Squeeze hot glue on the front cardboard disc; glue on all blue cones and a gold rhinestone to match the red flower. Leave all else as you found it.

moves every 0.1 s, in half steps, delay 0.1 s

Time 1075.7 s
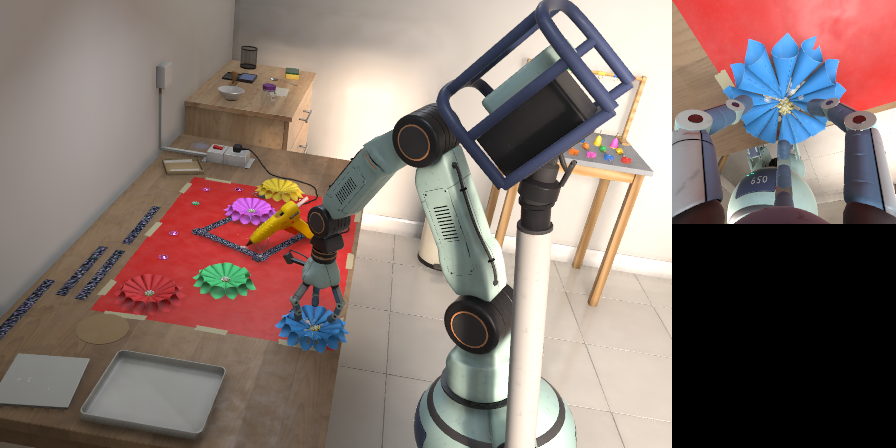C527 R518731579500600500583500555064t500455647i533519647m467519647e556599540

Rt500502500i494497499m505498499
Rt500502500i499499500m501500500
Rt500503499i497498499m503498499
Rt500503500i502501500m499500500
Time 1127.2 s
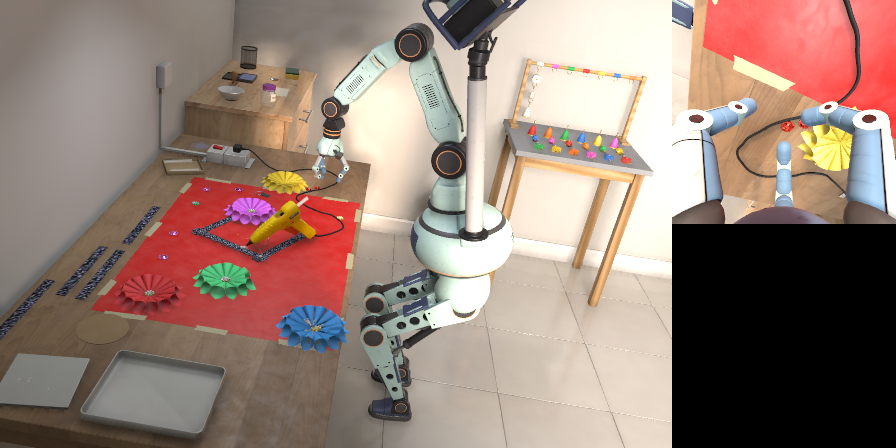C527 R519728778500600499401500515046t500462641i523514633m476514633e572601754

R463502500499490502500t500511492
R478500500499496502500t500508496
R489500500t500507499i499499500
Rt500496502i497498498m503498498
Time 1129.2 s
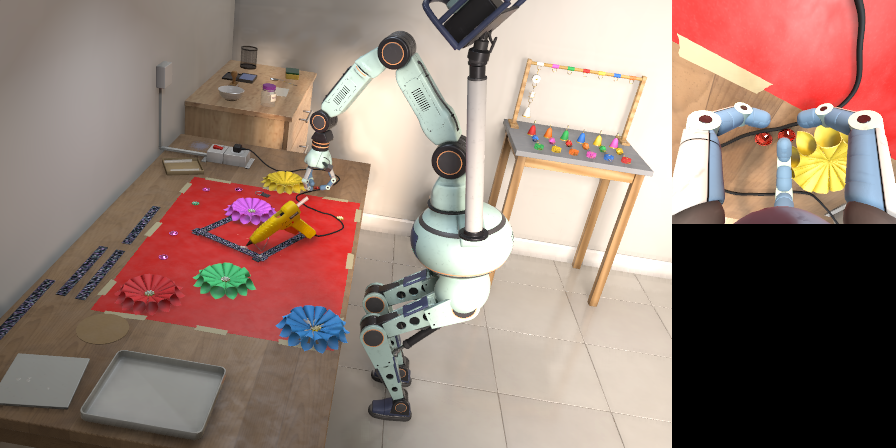C527 R513740778499600499400499510033t500475633i521512633m479512633e562608758

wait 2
R504500506498500499500
R509502514494500498500
R519506529486500492500
R524510537481500488500
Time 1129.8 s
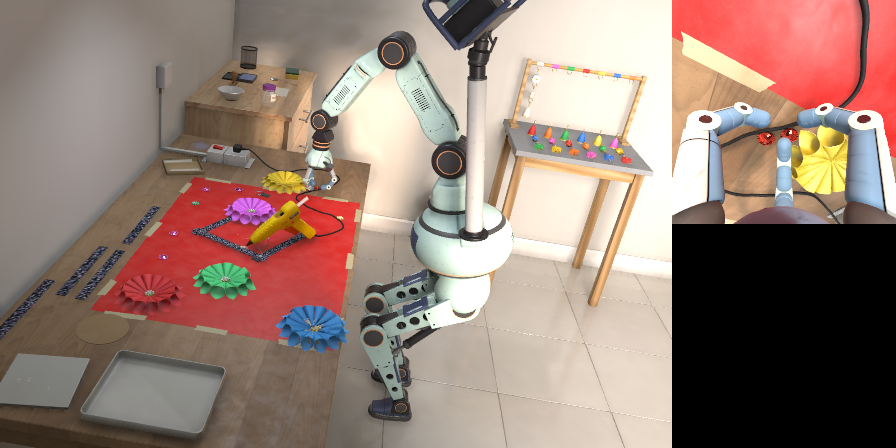C527 R514740780501600495400501510033t500475633i521512633m479512633e561609761

R519512529484500491500
R507512514491500494500
R501506503
hold
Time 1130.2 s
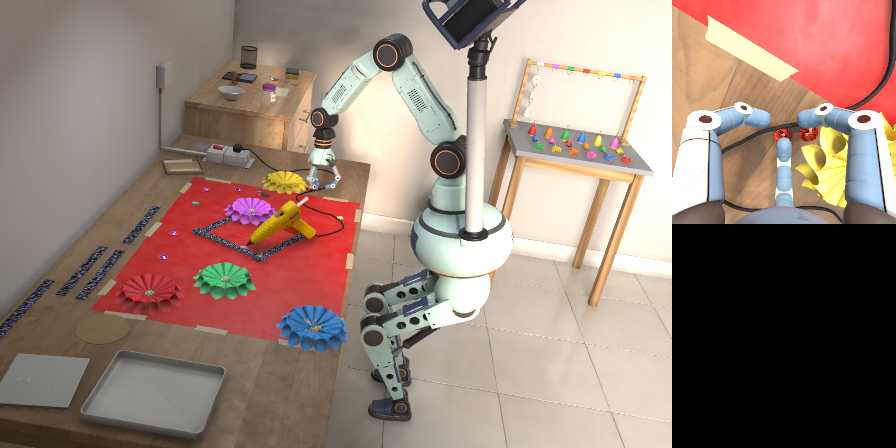C527 R518743785506599486401508510033t500475633i521512633m479512633e559612765

hold
hold
R500502500
R500504500
R500504500
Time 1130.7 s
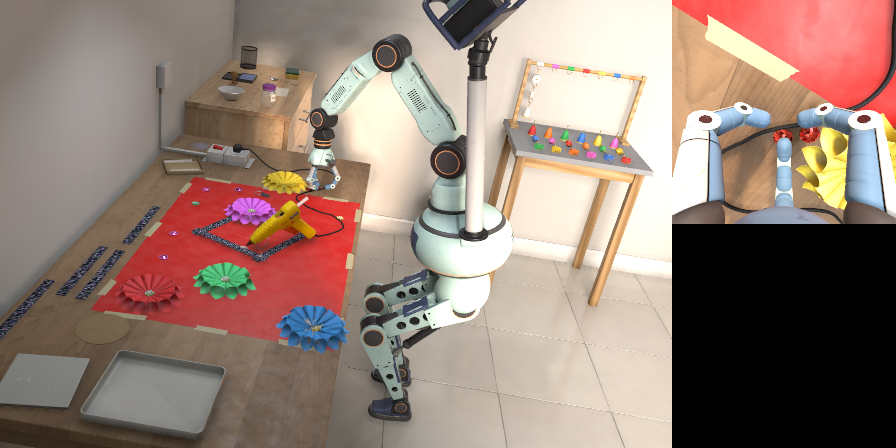C527 R518743785507599486401508510033t500475633i521512633m479512633e559612765

R500500500
hold
Rm499500500
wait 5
R500502500
R500502504
R503500510
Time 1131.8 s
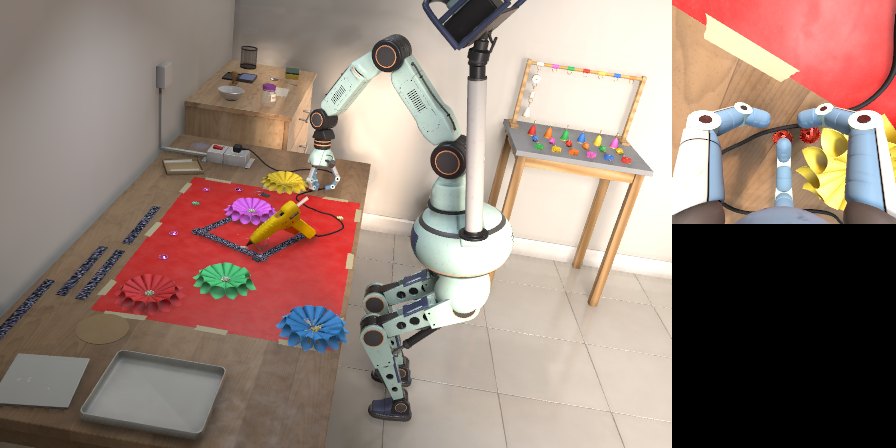C527 R518743785507599486401508510033t500475633i521512633m479512632e559612766

R502500518
R501500524
R502500527
R502500527
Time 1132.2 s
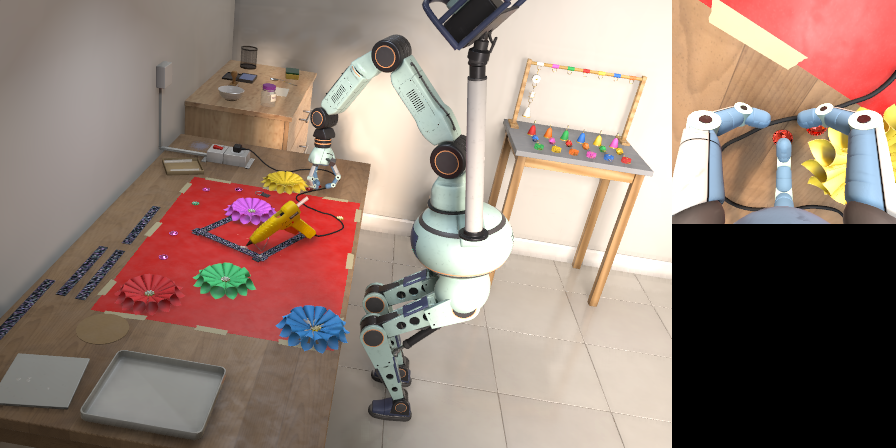C527 R518743790507599486401508510033t500475633i521512633m479512632e559613768

R501500520
R500502511
R500502506
hold
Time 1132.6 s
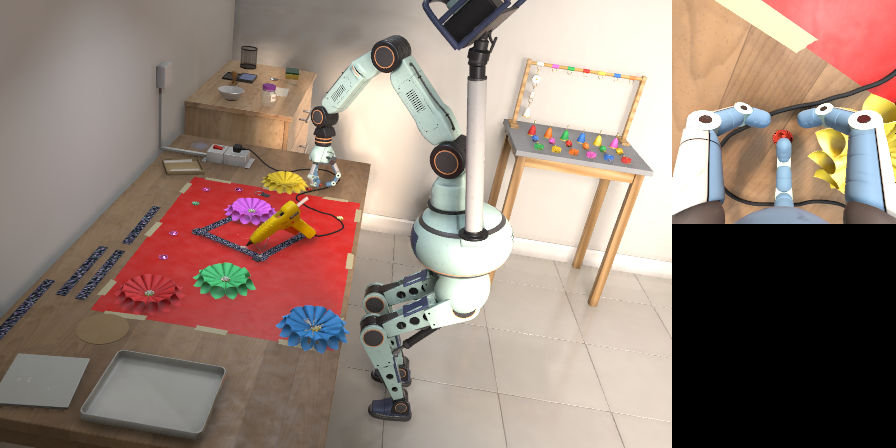C527 R518743793507599486401508510033t500475633i521512633m479512632e559614769

R500500500
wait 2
R500494500m500501501
R499488502501494503500
R493488517512474509500
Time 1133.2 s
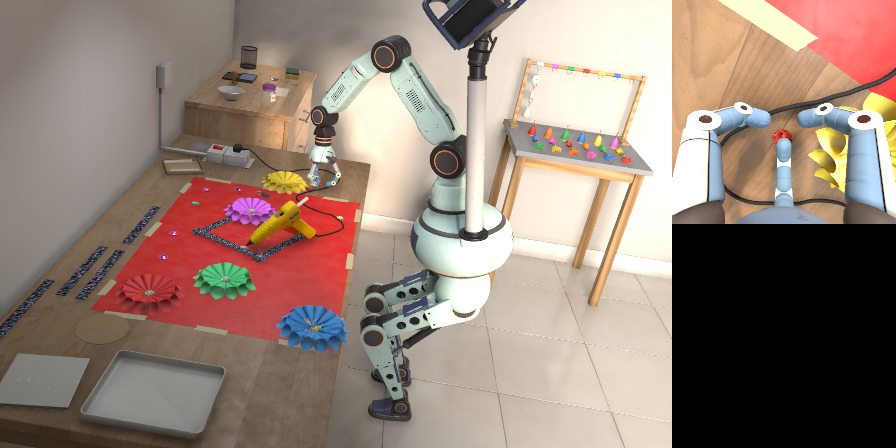C527 R518742793506599486401508509033t500475633i521512633m479512633e560613769

R488492530523458513500
R490496526519466512500m500499500
R494500515510482506500
R497500507506492502500
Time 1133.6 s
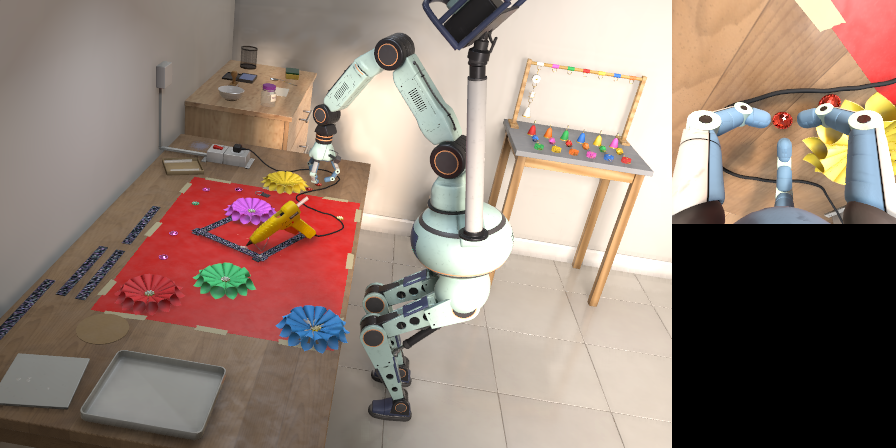C527 R516741798500600498401500486033t500475633i521512633m479513633e561611767

hold
hold
R499510502
R500518506
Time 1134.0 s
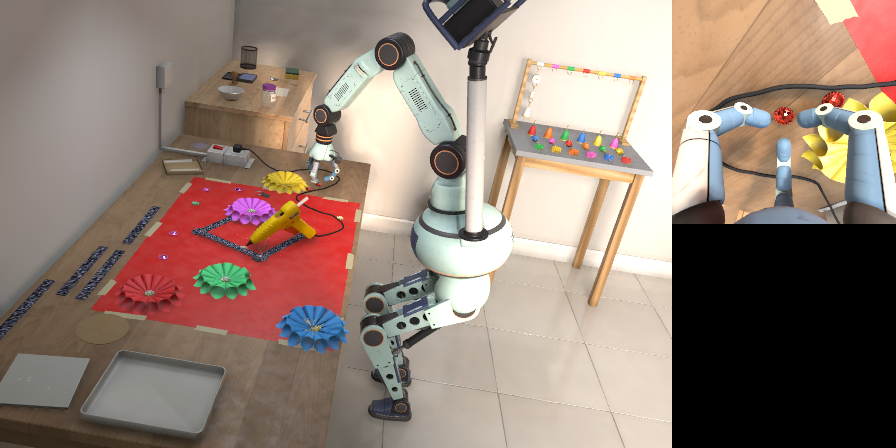C527 R516741799500600500401500484033t500475633i521512633m479512633e561611767

R500520506
R499518502
R500510500
hold
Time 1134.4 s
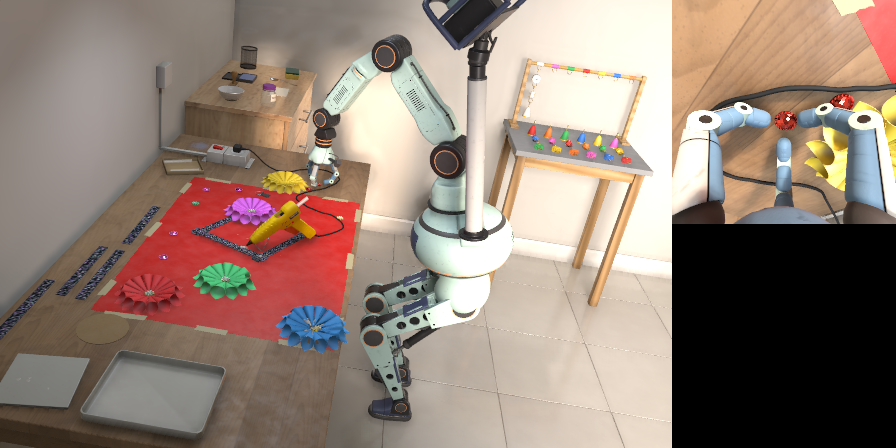C527 R516745800500600500401500484033t500475633i521512633m479512633e559613768

hold
hold
R500502500m500501500
R500504500
hold
R500504500m500501500
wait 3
Rt500505500i496498500m504498500
hold
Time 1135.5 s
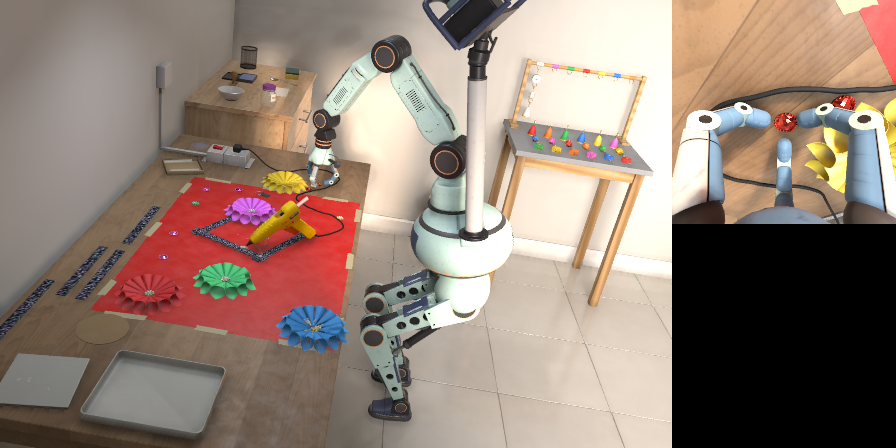C527 R516746800500600500401500484032t500476632i521512632m479512632e559613769

hold
Rt500503501i496498501m504498501
Rm504498501
Rt500498501i501500501m504498501
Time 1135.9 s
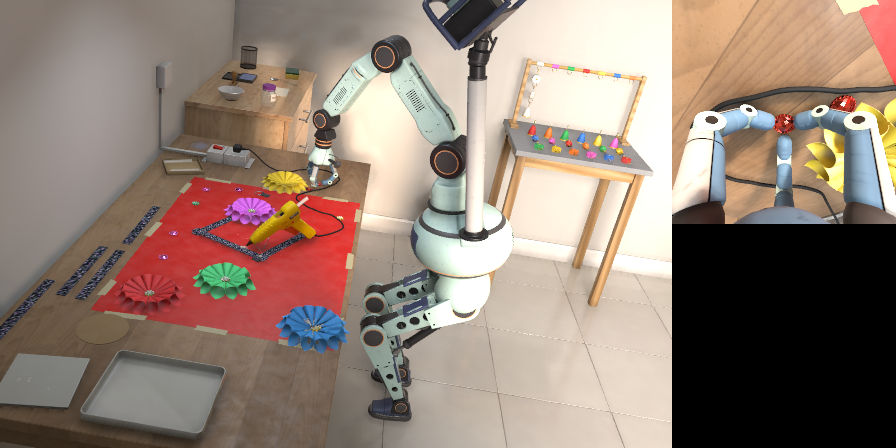C527 R516746800500600500401500484022t500481633i517510633m484510633e559613769

Rt500497500m504497500
Rm504497500
R500502500t500502500i497499499m502499499
Rt500504499i495498498m502499498
